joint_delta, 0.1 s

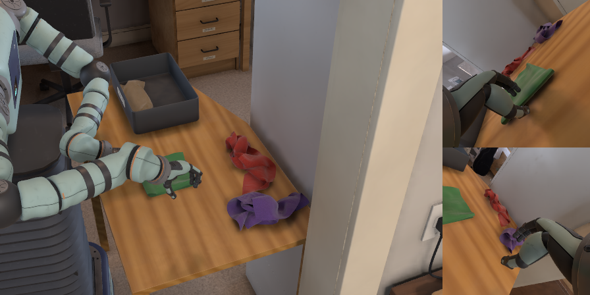R joints 21 89 -24 115 86 -40 22, 478 -348 953, 15 8 -99, 89 42 17, 44, tips 13 11 104, 18 68 105, 3 68 105. L joints 62 -2 -89 90 47 -135 156, 384 -121 823, 37 4 -93, -92 -8 -38, 33, tips 13 -16 105, 18 -62 106, 4 -62 105. Torso joints 254. Base. Camera 367 -1332 1877, 16 76 -63, 98 -20 0

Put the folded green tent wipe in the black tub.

R500500500500500500500501t500501500i500499500m500500500 L497503505493483520482497t500498500i500501500m500501500
